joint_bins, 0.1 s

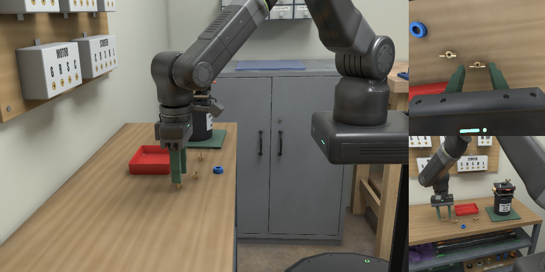R joints -40 56 72 0 52 46, 544 328 36, 0 0 -100, 10 100 0, 44. Torso joints 459. Camera 439 1136 370, 6 -95 -30, -100 -5 -3

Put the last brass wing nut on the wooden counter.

129 123 130 128 132 127 102 128
